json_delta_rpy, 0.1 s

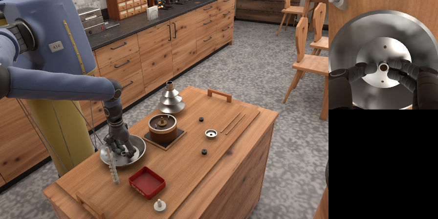R 607 -184 25, 1 0 -100, -99 15 -1, 24, tips 0 -25 159, 15 21 160, -15 21 160. Base. Camera 1296 -821 863, -47 69 -55, 85 51 -8

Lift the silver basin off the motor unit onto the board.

{"arm": {"grip": 0.24}}
